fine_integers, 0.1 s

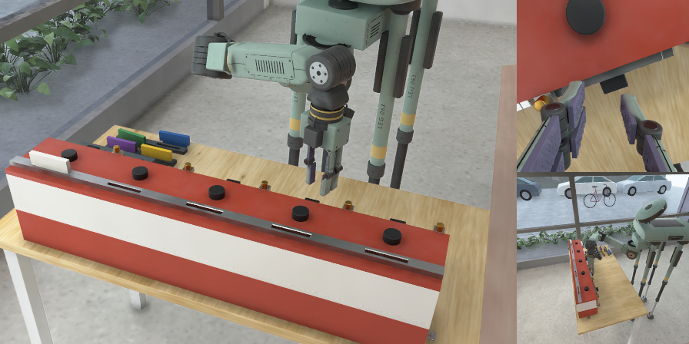R 632 209 1004, 1 1 -100, -15 -99 -1, 34. Base. Camera 1514 627 1679, -69 -45 -56, -55 83 2
63179,20924,100436,-31253,2280,-100,3383,0,0,0

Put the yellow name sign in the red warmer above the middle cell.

61754,14566,98976,-31084,4317,12,3383,-9,-9,0
